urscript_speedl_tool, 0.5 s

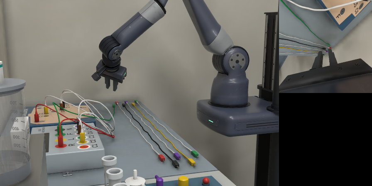R -119 250 1392, -7 75 66, -92 -30 25, 21. Base. Camera 1237, 0 20 98, 100 2 0

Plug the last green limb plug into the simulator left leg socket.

speedl(in_tool([-0.069, 0.009, 0.212, -0.11, -0.28, -0.84]), a=5)
rq_move(207)
set_base([0.000, 0.000, 0.000])
